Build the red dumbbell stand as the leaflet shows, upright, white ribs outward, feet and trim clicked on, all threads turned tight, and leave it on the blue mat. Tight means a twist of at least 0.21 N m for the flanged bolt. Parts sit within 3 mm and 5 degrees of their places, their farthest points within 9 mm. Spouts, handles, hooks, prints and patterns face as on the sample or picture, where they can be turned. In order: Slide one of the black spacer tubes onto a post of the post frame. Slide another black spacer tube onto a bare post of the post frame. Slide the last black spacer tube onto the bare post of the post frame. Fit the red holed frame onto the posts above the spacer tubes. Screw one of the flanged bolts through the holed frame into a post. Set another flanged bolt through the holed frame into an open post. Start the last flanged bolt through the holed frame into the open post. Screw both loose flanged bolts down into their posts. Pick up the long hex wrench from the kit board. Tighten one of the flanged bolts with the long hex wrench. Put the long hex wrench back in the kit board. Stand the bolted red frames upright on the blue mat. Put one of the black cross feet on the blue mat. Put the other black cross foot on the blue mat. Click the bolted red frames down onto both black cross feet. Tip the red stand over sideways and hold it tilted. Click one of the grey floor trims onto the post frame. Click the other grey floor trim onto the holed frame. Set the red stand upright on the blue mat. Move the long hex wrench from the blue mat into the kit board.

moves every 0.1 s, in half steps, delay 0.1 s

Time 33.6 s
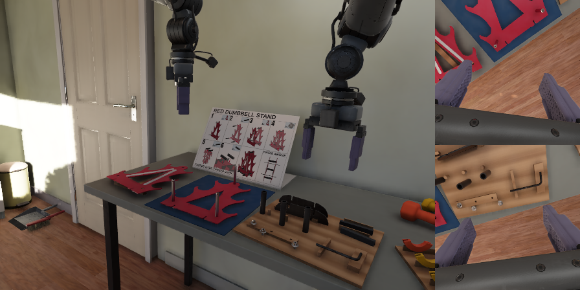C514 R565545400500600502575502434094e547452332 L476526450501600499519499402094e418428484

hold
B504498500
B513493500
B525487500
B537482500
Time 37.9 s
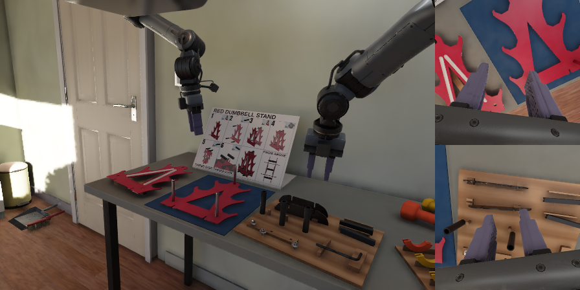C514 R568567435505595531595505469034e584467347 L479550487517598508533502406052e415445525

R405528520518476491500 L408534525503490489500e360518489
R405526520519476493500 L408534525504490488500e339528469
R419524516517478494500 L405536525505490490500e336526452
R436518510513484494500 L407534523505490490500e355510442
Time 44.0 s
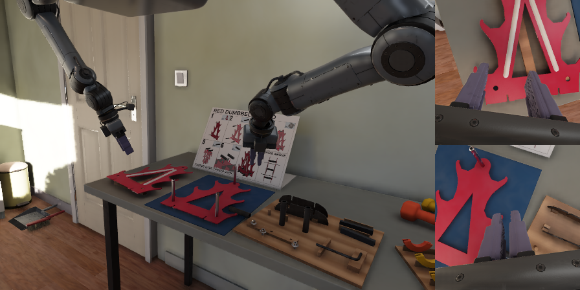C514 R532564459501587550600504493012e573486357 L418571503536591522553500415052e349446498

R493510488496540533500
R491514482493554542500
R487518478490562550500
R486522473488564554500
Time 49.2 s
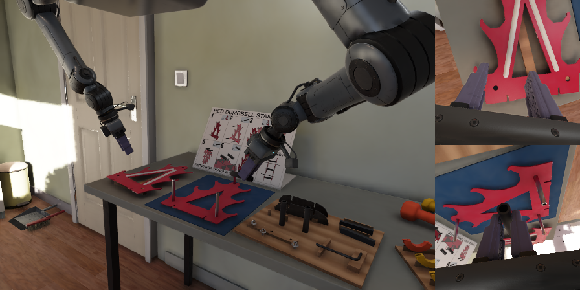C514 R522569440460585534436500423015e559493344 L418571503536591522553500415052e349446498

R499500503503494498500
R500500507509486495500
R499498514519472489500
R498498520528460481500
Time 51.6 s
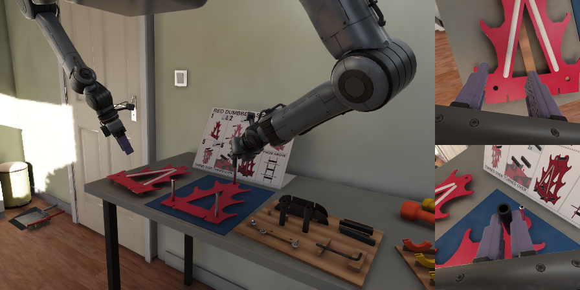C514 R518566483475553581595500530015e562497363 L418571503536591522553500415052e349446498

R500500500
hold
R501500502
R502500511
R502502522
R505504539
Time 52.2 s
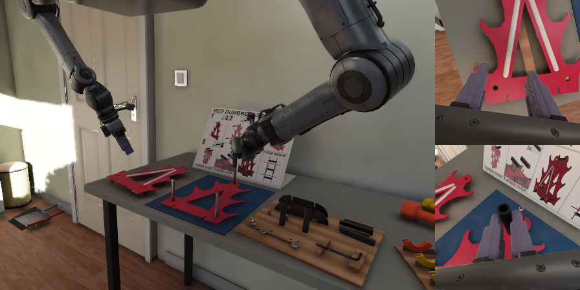C514 R518566486475553581595500530015e562498365 L418571503536591522553500415052e349446498

R508506551
R509506553
R507506547
R505510527
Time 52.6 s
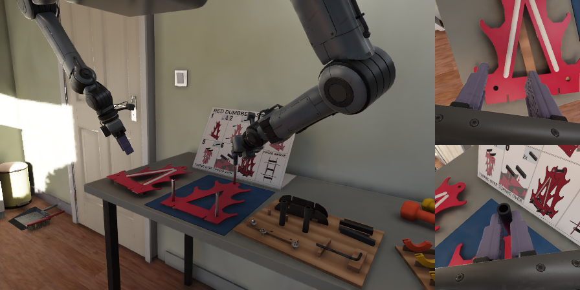C514 R520568497475553581595500530015e560500375 L418571503536591522553500415052e349446498

R502514511
R501520502e486510504
R500526500
R500540500
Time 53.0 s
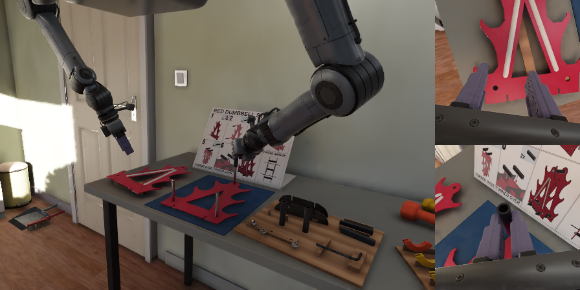C514 R520572498475553581595500530015e557501377 L418571503536591522553500415052e349446498

R500550500
R500556500
R500554500
R500542500
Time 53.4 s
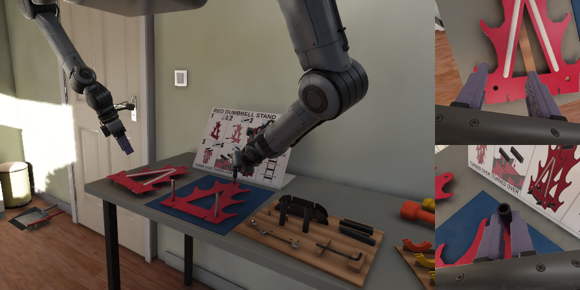C514 R520584498475553581595500530015e552504381 L418571503536591522553500415052e349446498

R500528500
R502514499
hold
hold
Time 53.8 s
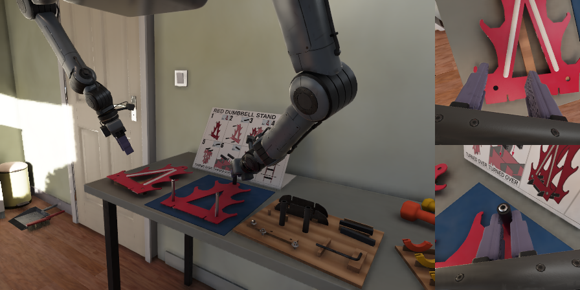C514 R520588498475553581595500530015e550505383 L418571503536591522553500415052e349446498

R500500500500500500519
hold
hold
hold
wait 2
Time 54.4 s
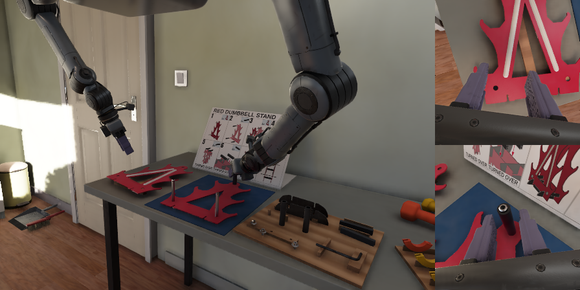C514 R520588498475553581595500530034e550505383 L418571503536591522553500415052e349446498

R502498499
R503492493
R504482484
R510466466
R517452450500502500500
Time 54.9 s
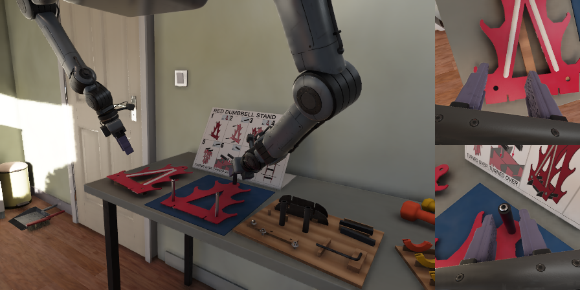C514 R521585496475553581595500530034e554503377 L418571503536591522553500415052e349446498

R527454432496506500500
R530464419490512499500
R535480407483518499500
R541494401478522499500
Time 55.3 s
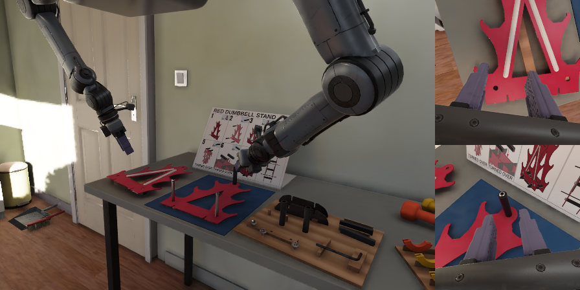C514 R527576479481558579597501523034e562496360 L418571503536591522553500415052e349446498

R544500399477524500500
R543500397477524500500
R543500397477524500500
R543500397477524497500
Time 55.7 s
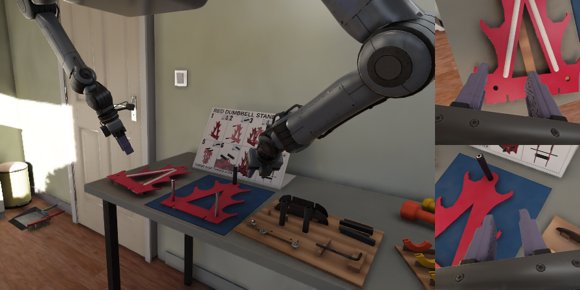C514 R537575457494572570600504505034e567487345 L418571503536591522553500415052e349446498

R541500398477524497500
R541498401478524499500
R534498414480520498500
R528500430483516499500
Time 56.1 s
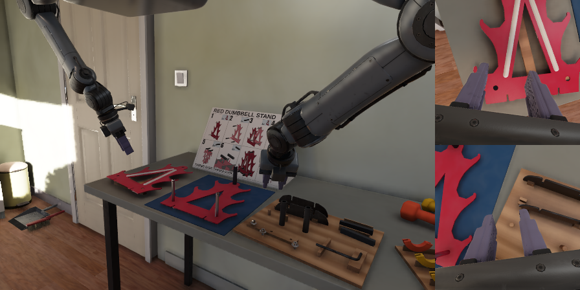C514 R546575434507582556599502486034e572476335 L418571503536591522553500415052e349446498

R518500452488512500500
R513500471493506500500
R504500488
R501500497
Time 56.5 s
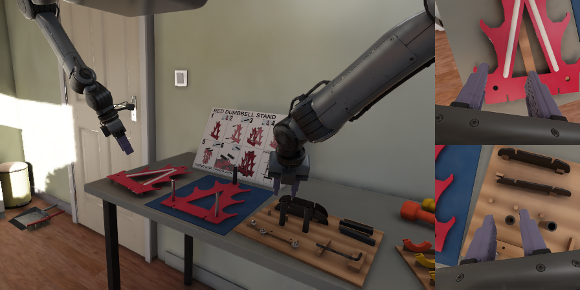C514 R550575425511586549598500479034e574471333 L418571503536591522553500415052e349446498

hold
R500500500500502500500
hold
hold
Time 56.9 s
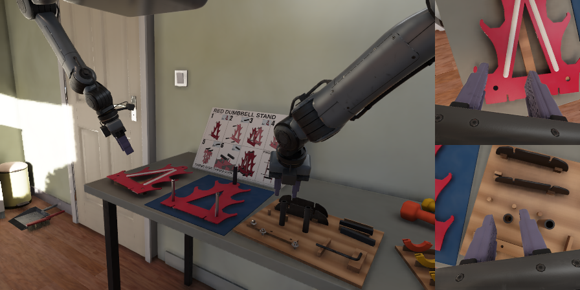C514 R549575425511586549598500478034e574472333 L418571503536591522553500415052e349446498

R501512502
R500526504
R499540510e478532506
R500550512
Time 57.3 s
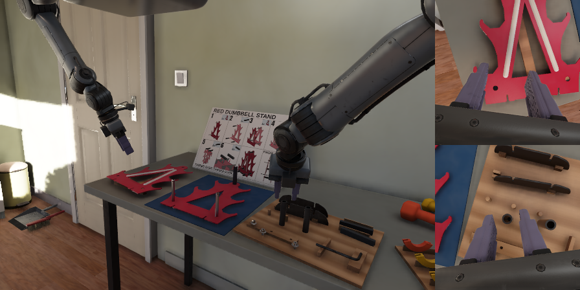C514 R549579425511586549598500478034e571476334 L418571503536591522553500415052e349446498

R501544509
R501530506
R502516503
hold
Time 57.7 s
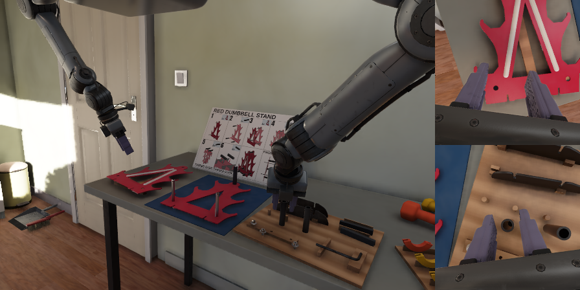C514 R550587427511586549598500478034e568481336 L418571503536591522553500415052e349446498

hold
hold
R500500500500498500478
hold
hold
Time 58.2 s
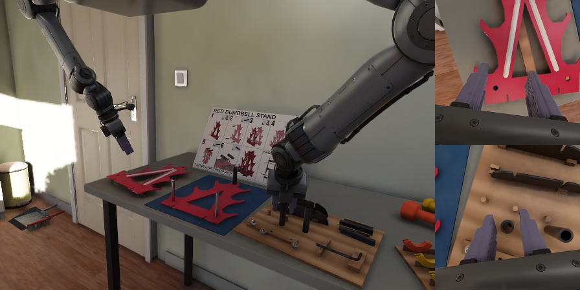C514 R550587427511586549598500479034e568481336 L418571503536591522553500415052e349446498

hold
hold
hold
R500492500
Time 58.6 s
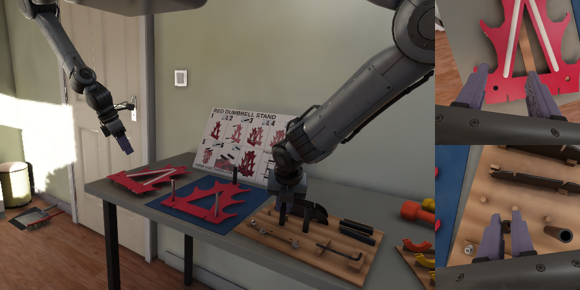C514 R550587427511586549598500479015e568481336 L418571503536591522553500415052e349446498

R500482500
R502462499
R500438500
R495422503498498501500
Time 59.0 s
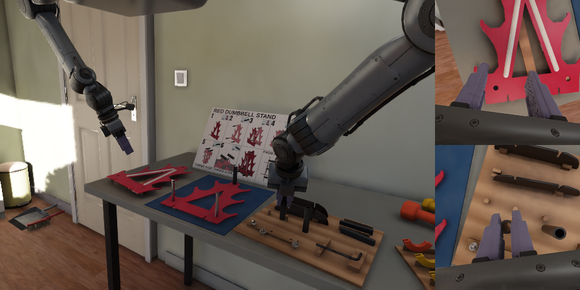C514 R550579427511586549598500479015e571476335 L418571503536591522553500415052e349446498

R485416507498492501500
R467430511500488500500
R448458515500486500500
R426482524500486500500
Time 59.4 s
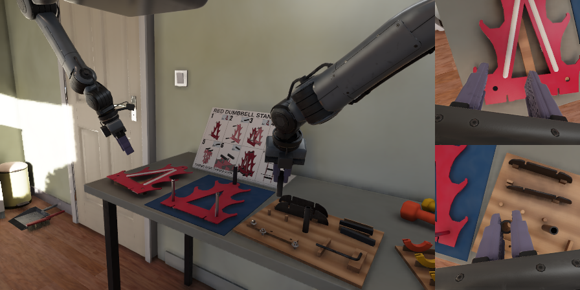C514 R543564429507587549599500487015e575470334 L418571503536591522553500415052e349446498

R408496530500484500500
R396502532500482500500
R394502533501482502500
R394502533501482502500
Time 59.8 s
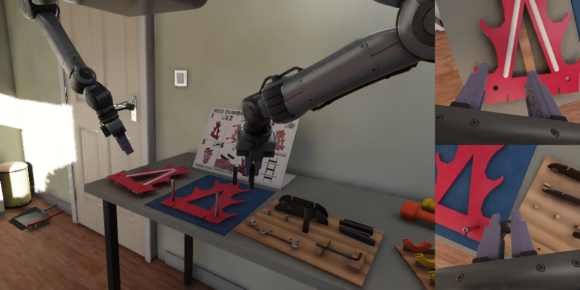C514 R521564436500587550600500500015e566483338 L418571503536591522553500415052e349446498

R396502532502482499500
R393502532502482499500
R393502532500482500500e451556551
R394502533500482500500e472548573
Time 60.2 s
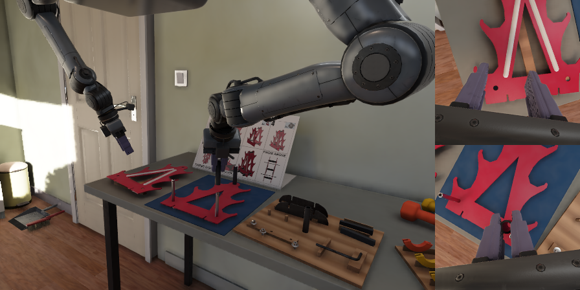C514 R497565443493587550599500514015e554497347 L418571503536591522553500415052e349446498

R396502532500482500500e487538594
R404502530500484500500e490528599
R413502527498484501500e489520591
R432502520498488501500e488514570
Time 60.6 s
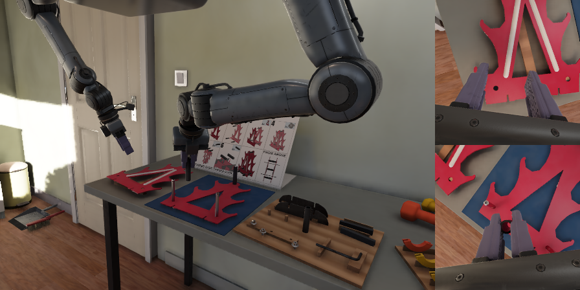C514 R476565450487587548597500526015e551504368 L418571503536591522553500415052e349446498

R458500511500492500500e491508543
R477500505e495504522
Re500502507
hold
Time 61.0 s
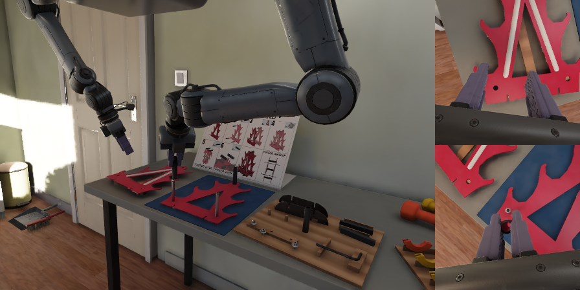C514 R470565452486587548596500530015e550505375 L418571503536591522553500415052e349446498

hold
hold
R496502509
R494504518e496500516
R492506526e497500525
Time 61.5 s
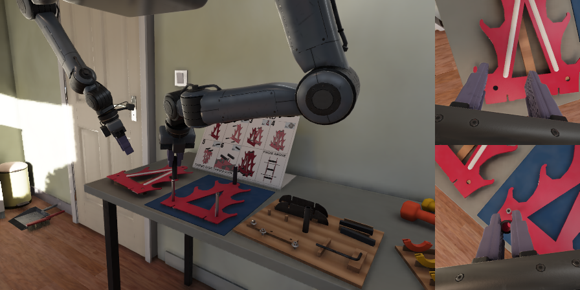C514 R469566453486587548596500530015e549505376 L418571503536591522553500415052e349446498

R493508530501500502500e492504521
R494512520
R497516507
R500522500
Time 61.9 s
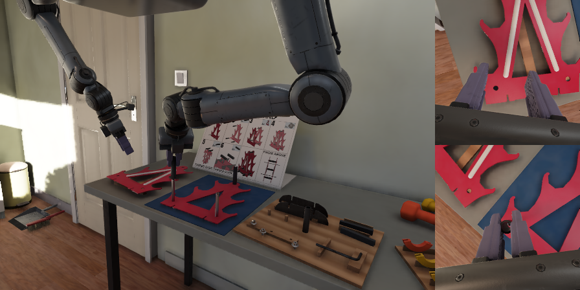C514 R468568458485586548596500529015e548506379 L418571503536591522553500415052e349446498

R500528500
R500540500
R500550500
R499554498
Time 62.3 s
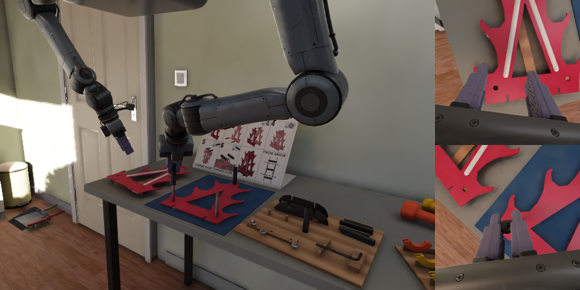C514 R468576458485586548596500529015e546507380 L418571503536591522553500415052e349446498

R499552498
R500540500
R502524499
R502512499
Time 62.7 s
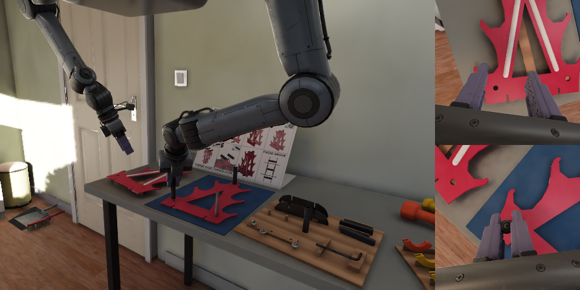C514 R468586458485586548596500529015e543508381 L418571503536591522553500415052e349446498

hold
hold
hold
R500500500500500500519
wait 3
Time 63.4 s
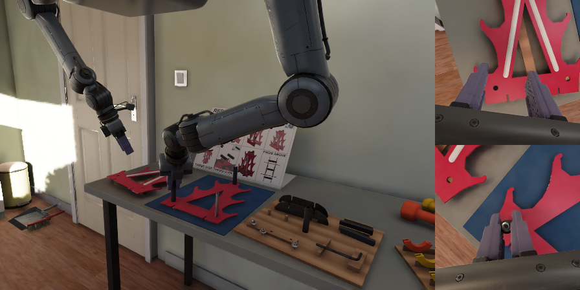C514 R468587458485586548596500529015e543508381 L418571503536591522553500415052e349446498

hold
hold
hold
hold
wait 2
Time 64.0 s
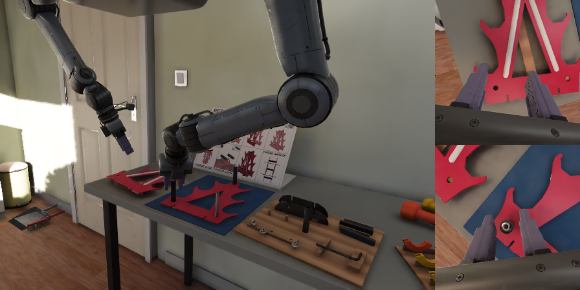C514 R468587458485586548596500529034e543508381 L418571503536591522553500415052e349446498

R500498500
R501490495
R504478488e510496485
R509462476
R514446468
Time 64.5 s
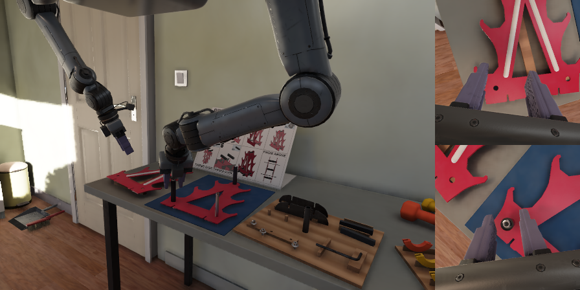C514 R468583456485586548596500529034e546507378 L418571503536591522553500415052e349446498

R530448465500504500500
R548460464500508500500
R571480462500514500500
R589496465500518500500
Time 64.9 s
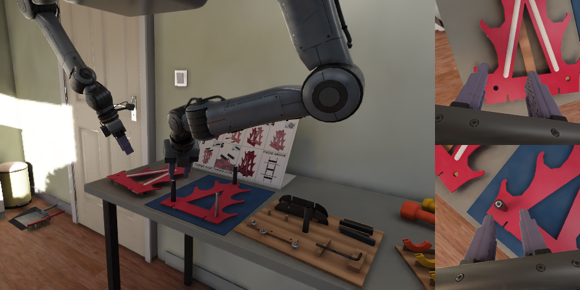C514 R476573448487586549597501526034e556501371 L418571503536591522553500415052e349446498

R599502466500520500500
R600502465500522500500
R600502465500522500500
R600504465499522498500
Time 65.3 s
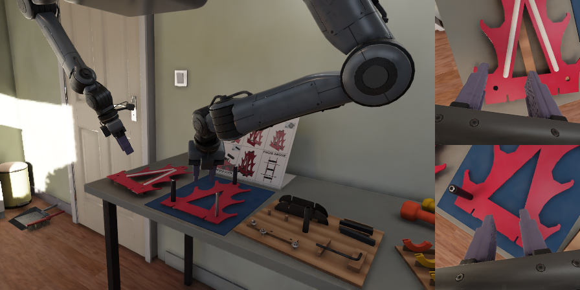C514 R498573440495587550600501510034e568492360 L418571503536591522553500415052e349446498

R600504465499522498500
R600502465500520500500
R601502462500520500500
R602502464500522500500
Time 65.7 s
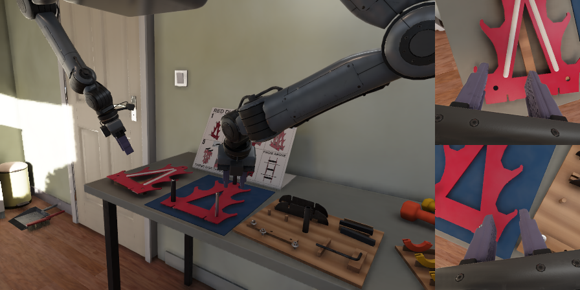C514 R521574432503587550600500494034e576480350 L418571503536591522553500415052e349446498

R599502463500522500500
R599502463500520500500
R601504462500520500500
R598502464500522500500
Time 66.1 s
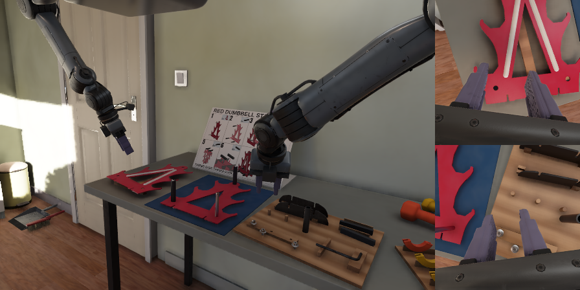C514 R543574424511587549597501478034e582468343 L418571503536591522553500415052e349446498

R584502468500518500500
R572502476499514498500
R550502482499510498500
R529500490500506500500
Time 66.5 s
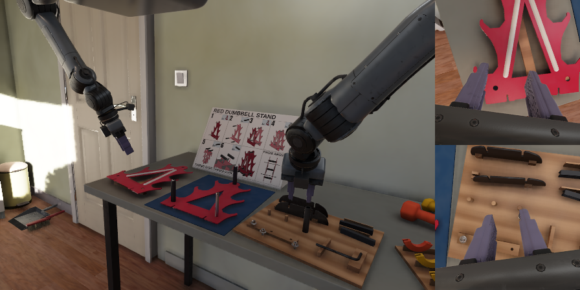C514 R561575418517587547594500465034e584461340 L418571503536591522553500415052e349446498

R513500494500504500500
hold
hold
R499512503
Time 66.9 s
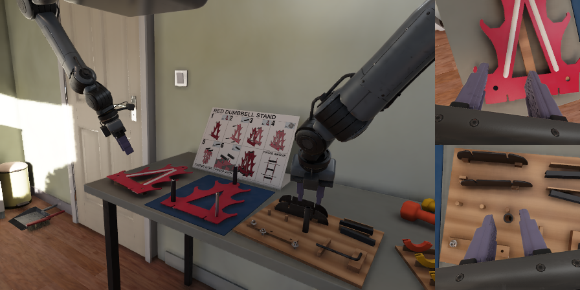C514 R563575417518587546593500463034e584460340 L418571503536591522553500415052e349446498

R501526506
R503542510
R503550510
R502544508
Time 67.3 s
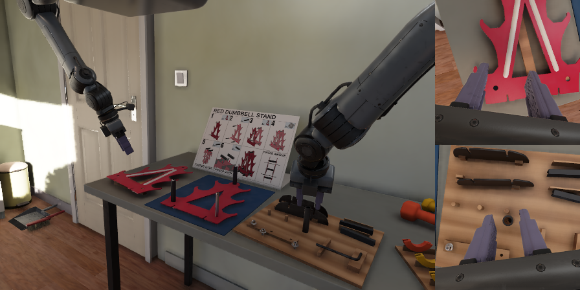C514 R564582418518587546593500463034e582466343 L418571503536591522553500415052e349446498

R501530506
R502514503
hold
hold
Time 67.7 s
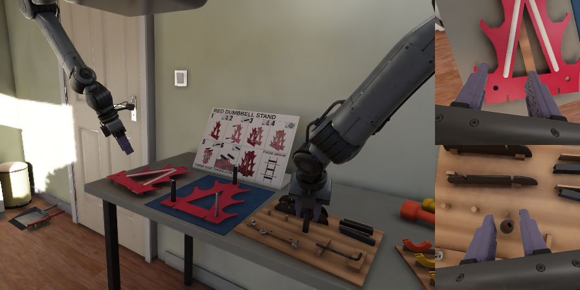C514 R564587419518587546593500463034e581469344 L418571503536591522553500415052e349446498

R500500500500500500478
hold
hold
hold
hold
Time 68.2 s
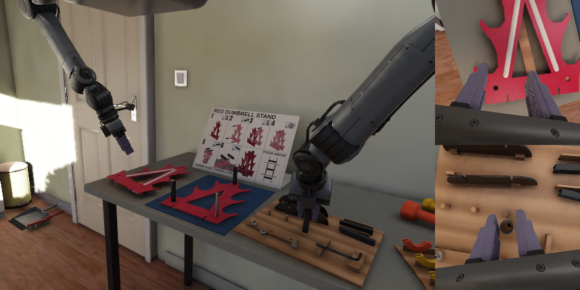C514 R564587419518587546593500463015e581470344 L418571503536591522553500415052e349446498

hold
R500498500
R500490500
R500478500
R502458499
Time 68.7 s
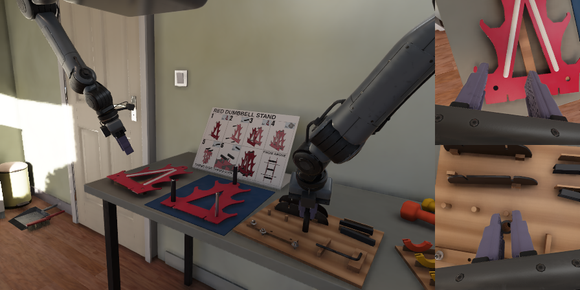C514 R564586419518587546593500463015e582468344 L418571503536591522553500415052e349446498

R500440500
R494424501500496500500
R483420503500490500500
R470438504500488500500
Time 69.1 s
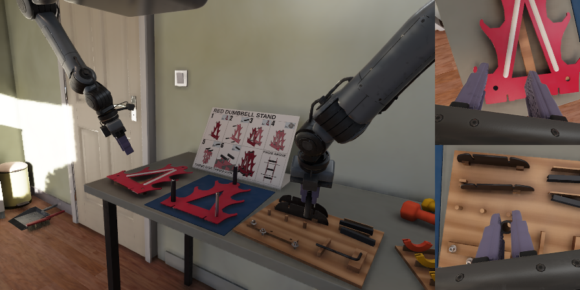C514 R563571419517587547594500465015e585457339 L418571503536591522553500415052e349446498

R454460509500486500500
R431482514500484500500
R413496515500484500500
R404502516500484500500
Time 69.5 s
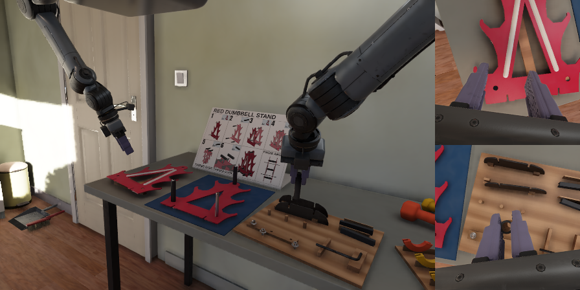C514 R551564422512587548597500476015e584460340 L418571503536591522553500415052e349446498

R400504516501482502500
R400504516503482501500e476560522
R400504516502482499500
R401502518500482500500
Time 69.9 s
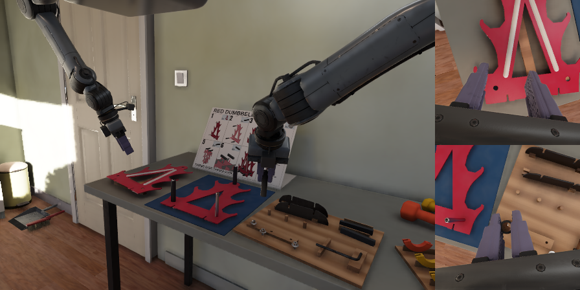C514 R529565425505586550599500489015e579473344 L418571503536591522553500415052e349446498

R403504514500482500500
R417502513500484500500
R432502511500488500500
R454502509500492500500
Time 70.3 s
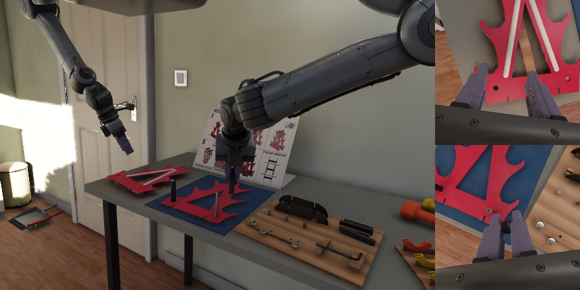C514 R509565428499587550600500502015e571485349 L418571503536591522553500415052e349446498

R472502503500494500500
R488500500
hold
hold
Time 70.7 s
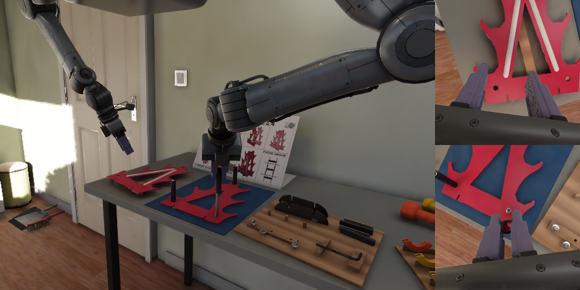C514 R504566429498587550600500505015e569487350 L418571503536591522553500415052e349446498

R499500510
R499502522
R499506529
R500510531
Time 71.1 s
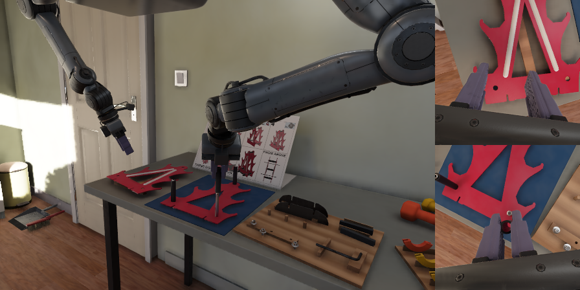C514 R504566432498586550600500505015e568489352 L418571503536591522553500415052e349446498

R501512521
R500514507
R500522500
R499528498
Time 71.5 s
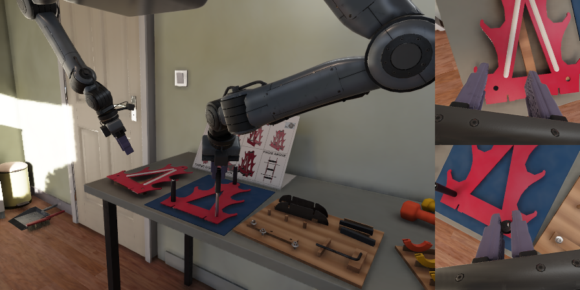C514 R503569436497587550600500505015e567490354 L418571503536591522553500415052e349446498

R500540500
R500550500
R500554500
R500552500
